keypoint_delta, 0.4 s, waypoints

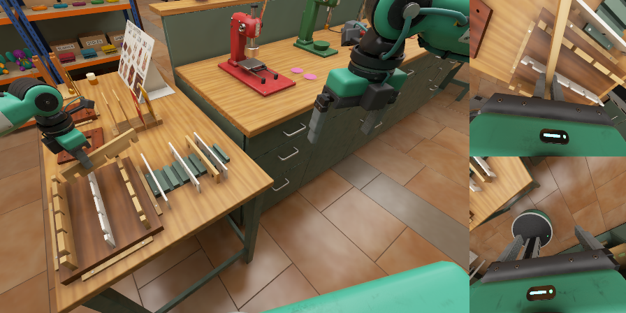R 210 264 326, 0 100 0, 98 0 22, 110. L -426 445 408, 0 100 -1, 83 0 -56, 12. Base. Camera 570, 0 72 70, 100 0 0

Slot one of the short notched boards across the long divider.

R500500500500500500500500500 L421502496484501503513500500 B500500500
